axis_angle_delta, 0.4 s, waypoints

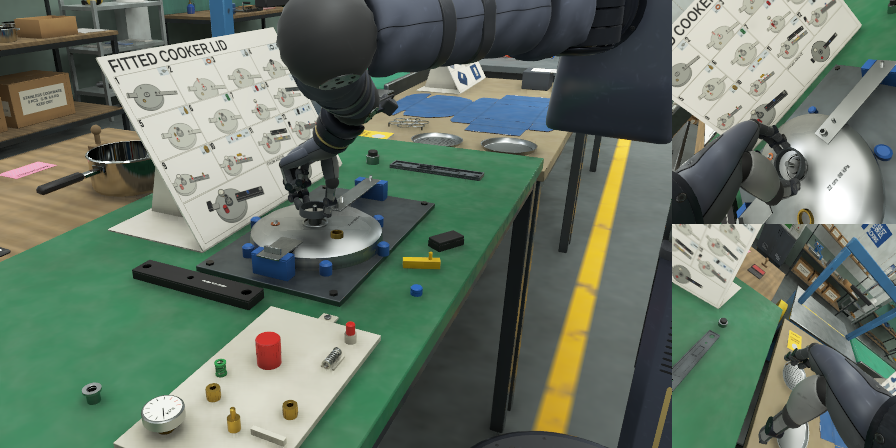R 417 -437 253, 0 0 -100, 100 0 0, 96, tips 15 -12 123, 21 106 124, 4 106 125, -13 107 122, -28 104 102. L 450 240 79, 0 0 -100, -99 15 0, 44, tips 15 -17 124, 24 -75 125, 7 -76 125, -10 -43 56, -22 -42 51. Camera -138 1005 457, 53 -75 -39, -82 -58 -1

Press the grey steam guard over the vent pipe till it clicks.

right position: 0.0 0.0 0.0
left position: -0.1 0.0 -1.3; rotation: 0.09 -0.94 0.34 0.1; gripper: 2.9; thumb: 0.4 -3.9 -1.2; index: -0.2 2.0 -0.5; middle: -0.1 2.0 -0.7; ring: 0.0 0.0 0.0; little: 0.0 0.0 0.0
